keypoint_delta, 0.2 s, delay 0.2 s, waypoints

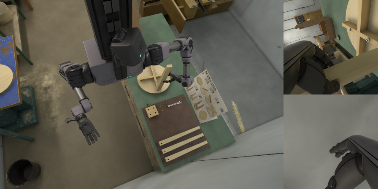R -265 980 170, 35 -83 -44, 45 56 -69, 96, tips 15 -12 123, 26 105 124, 5 106 125, -16 106 122, -40 102 103. L 268 1297 714, -88 42 -21, 19 -9 -98, 26, tips 15 -29 124, 23 -70 125, 5 -69 125, -13 -67 121, -32 -65 109. Base. Camera 2409, 5 92 40, 100 -5 0

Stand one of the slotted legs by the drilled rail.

R500499500t500500500r500500500 L483497495503516517509512487t502466485i498519494m500513495r500505498l497501500 B500500500
